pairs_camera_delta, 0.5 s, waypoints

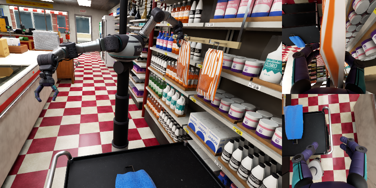R -389 21 660, 11 97 -23, -95 4 -31, 40, tips 0 -26 96, 8 25 97, -8 25 97. L 333 -387 1283, 18 98 -11, 97 -16 16, 32, tips 0 22 95, 8 -21 96, -8 -21 96. Camera 1560, 8 -92 -37

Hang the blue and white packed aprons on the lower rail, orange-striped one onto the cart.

R: position x=+0 y=+0 z=+0 grip=+1 thumb thumb_x=+0 thumb_y=+0 thumb_z=+0 index index_x=+0 index_y=+0 index_z=+0 middle middle_x=+0 middle_y=+0 middle_z=+0 | L: position x=+11 y=-9 z=+13 rotation rx=-0.3 ry=-4.3 rz=-0.8 grip=-15 thumb thumb_x=+0 thumb_y=-37 thumb_z=-26 index index_x=+0 index_y=+33 index_z=-17 middle middle_x=+0 middle_y=+33 middle_z=-17
